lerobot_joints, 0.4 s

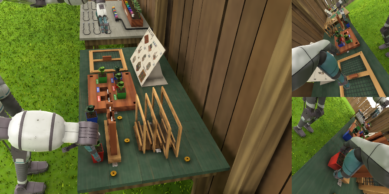R joints 20 62 -22 78 105 -73 -113, 537 -551 62, 25 3 -97, -11 99 0, 77, tips 21 10 153, 34 107 154, 9 107 154. L joints 51 60 -35 83 102 -85 -69, 641 455 276, 0 0 -100, -17 99 0, 119, tips 22 14 152, 30 -130 154, 6 -130 154. Torso joints 564. Base. Camera 570 -1377 939, 18 79 -58, 98 -20 3
{"right_j1.pos": 19.8, "right_j2.pos": 62.3, "right_j3.pos": -21.5, "right_j4.pos": 77.8, "right_j5.pos": 105.2, "right_j6.pos": -73.4, "right_j7.pos": -112.9, "right_grip.pos": 65, "right_thumb_x.pos": 21.2, "right_thumb_y.pos": 9.6, "right_thumb_z.pos": 153.0, "right_index_x.pos": 34.1, "right_index_y.pos": 107.4, "right_index_z.pos": 154.4, "right_middle_x.pos": 9.5, "right_middle_y.pos": 106.7, "right_middle_z.pos": 154.0, "left_j1.pos": 50.9, "left_j2.pos": 60.1, "left_j3.pos": -35.1, "left_j4.pos": 82.5, "left_j5.pos": 101.6, "left_j6.pos": -84.9, "left_j7.pos": -69.4, "left_grip.pos": 100, "left_thumb_x.pos": 21.6, "left_thumb_y.pos": 13.6, "left_thumb_z.pos": 151.9, "left_index_x.pos": 29.9, "left_index_y.pos": -129.7, "left_index_z.pos": 153.6, "left_middle_x.pos": 5.8, "left_middle_y.pos": -130.2, "left_middle_z.pos": 154.5, "t1.pos": 564.0, "forward.pos": 0.0, "left.pos": 0.0, "turn_left.pos": 0.0}

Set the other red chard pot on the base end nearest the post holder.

{"right_j1.pos": 19.8, "right_j2.pos": 62.3, "right_j3.pos": -21.5, "right_j4.pos": 77.9, "right_j5.pos": 105.2, "right_j6.pos": -73.4, "right_j7.pos": -112.9, "right_grip.pos": 51, "right_thumb_x.pos": 21.2, "right_thumb_y.pos": 17.9, "right_thumb_z.pos": 153.0, "right_index_x.pos": 34.1, "right_index_y.pos": 98.0, "right_index_z.pos": 154.4, "right_middle_x.pos": 9.5, "right_middle_y.pos": 98.2, "right_middle_z.pos": 154.0, "left_j1.pos": 50.9, "left_j2.pos": 60.1, "left_j3.pos": -35.1, "left_j4.pos": 82.5, "left_j5.pos": 101.6, "left_j6.pos": -84.9, "left_j7.pos": -69.4, "left_grip.pos": 100, "left_thumb_x.pos": 21.6, "left_thumb_y.pos": 13.6, "left_thumb_z.pos": 151.9, "left_index_x.pos": 29.9, "left_index_y.pos": -129.7, "left_index_z.pos": 153.6, "left_middle_x.pos": 5.8, "left_middle_y.pos": -130.2, "left_middle_z.pos": 154.5, "t1.pos": 564.0, "forward.pos": 0.2, "left.pos": -0.1, "turn_left.pos": 0.0}
